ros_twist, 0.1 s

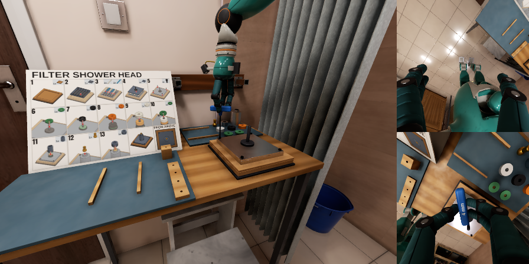R 395 -483 153, 1 2 -100, 6 -100 -2, 10, tips 0 -14 145, 12 13 146, -12 15 146. L 342 184 389, 0 -7 -100, 4 -100 7, 126, tips 0 75 145, 12 -74 147, -12 -74 147. Base. Head -52 22. Camera 165 -73 251, 58 -73 -37, -78 -62 0

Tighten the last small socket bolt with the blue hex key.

right_twist: {linear: {x: -0.011, y: -0.009, z: 0.000}, angular: {x: 0.05, y: -0.01, z: -2.18}}
right_gripper: {position: 0.000}
right_thumb: {thumb_x: 0.000, thumb_y: 0.000, thumb_z: 0.000}
right_index: {index_x: 0.000, index_y: 0.000, index_z: 0.000}
right_middle: {middle_x: 0.000, middle_y: 0.000, middle_z: 0.000}
left_twist: {linear: {x: 0.000, y: 0.000, z: 0.000}, angular: {x: 0.00, y: 0.00, z: 0.00}}
left_gripper: {position: 0.126}
left_thumb: {thumb_x: 0.000, thumb_y: 0.000, thumb_z: 0.000}
left_index: {index_x: 0.000, index_y: 0.000, index_z: 0.000}
left_middle: {middle_x: 0.000, middle_y: 0.000, middle_z: 0.000}
cmd_vel: {linear: {x: 0.000, y: 0.000}, angular: {z: 0.00}}
head: {pan: 0.00, tilt: 0.00}
